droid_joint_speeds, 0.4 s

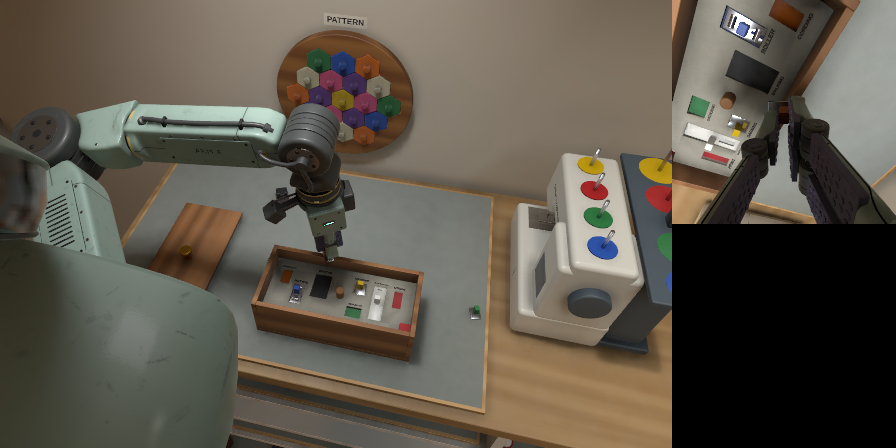R joints -45 99 72 131 -102 -93 -27, 567 -147 138, 11 -7 -99, 88 47 7, 7. Torso joints 599. Base. Camera 70 -277 788, 64 15 -76, 23 -97 0

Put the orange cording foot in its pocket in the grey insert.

[-0.54, -0.33, -0.20, 0.32, -0.05, -0.10, 1.23, 1.00, 0.002, 0.000, 0.000, 0.000]
